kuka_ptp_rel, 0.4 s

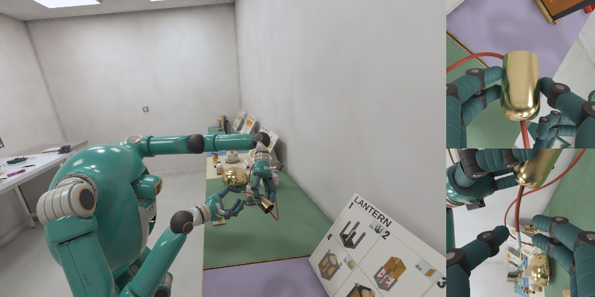R joints 22 26 -11 130 -146 45 -8, 502 -87 243, 79 61 -8, 3 -18 -98, 24, tips 0 -21 145, 12 20 146, -12 20 146. L joints 103 11 -57 22 -69 83 -104, 588 -119 233, -13 -60 -79, -68 -53 51, 37, tips 0 28 146, 12 -26 146, -12 -26 146. Torso joints 474. Base. Camera 453 -738 643, 1 95 -30, 99 -5 -10

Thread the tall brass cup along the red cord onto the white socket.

R: PTP_REL {A1 0.76, A2 1.51, A3 0.40, A4 -1.19, A5 3.38, A6 -0.67, A7 -0.15}
R: GRIP(24.3)
L: PTP_REL {A1 0.14, A2 -0.27, A3 0.03, A4 -0.69, A5 0.04, A6 0.12, A7 -0.36}
L: GRIP(22.1)
